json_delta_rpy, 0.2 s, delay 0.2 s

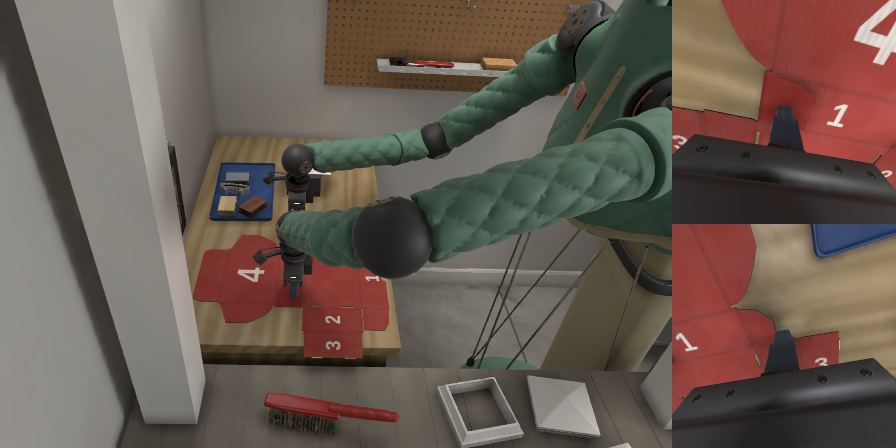R 771 -180 833, 0 -1 -100, 6 -100 1, 0. L 754 76 800, 0 1 -100, 6 -100 -1, 0. Base. Camera 663 1015 1771, 0 -79 -62, -100 -4 6

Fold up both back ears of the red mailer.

{"right": {"position": {"x": -0.8, "y": 32.7, "z": -6.4}}, "left": {"position": {"x": 0.6, "y": 1.0, "z": -0.7}, "rotation": {"roll": -0.1, "pitch": 0.1, "yaw": -0.1}}, "base": {"forward": 0.0, "left": 0.1, "turn_left": 0.1}}
